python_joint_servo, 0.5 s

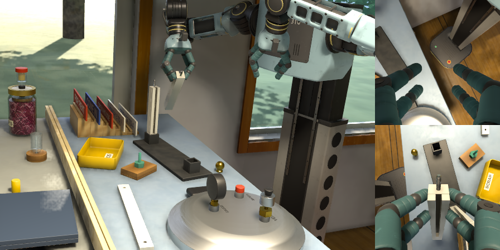R joints 40 65 -32 130 88 -89 76, 396 -187 257, 14 35 -93, 93 -36 0, 20, tips 19 -17 130, 19 19 131, -19 19 131, -19 -17 130. L joints 90 55 -72 127 -58 90 -145, 302 99 331, -27 -32 -91, -76 66 0, 43, tips 18 30 131, 19 -30 131, -19 -30 131, -19 30 131. Torso joints 735. Base. Camera 1293 965 556, -61 -74 -30, -78 61 8
right.servo_j([0.694, 1.138, -0.550, 2.277, 1.532, -1.548, 1.323])
right.gripper.move(0.020)
right.move_thumb(0.019, -0.017, 0.130)
right.move_index(0.019, 0.019, 0.131)
right.move_middle(-0.019, 0.019, 0.131)
right.move_ring(-0.019, -0.017, 0.130)
left.servo_j([1.573, 0.955, -1.263, 2.218, -1.021, 1.568, -2.525])
left.gripper.move(0.043)
left.move_thumb(0.018, 0.030, 0.131)
left.move_index(0.019, -0.030, 0.131)
left.move_middle(-0.019, -0.030, 0.131)
left.move_ring(-0.019, 0.030, 0.131)
torso.move(0.735)
base.move(0.000, 0.000, 0.000)

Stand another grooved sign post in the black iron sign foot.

right.servo_j([0.554, 0.925, -0.551, 2.152, 1.513, -1.225, 1.083])
right.gripper.move(0.005)
right.move_thumb(0.019, 0.011, 0.115)
right.move_index(0.019, -0.023, 0.102)
right.move_middle(-0.019, -0.024, 0.101)
right.move_ring(-0.019, 0.025, 0.102)
left.servo_j([1.575, 0.955, -1.262, 2.218, -1.018, 1.569, -2.525])
left.move_ring(-0.019, 0.031, 0.131)
torso.move(0.734)
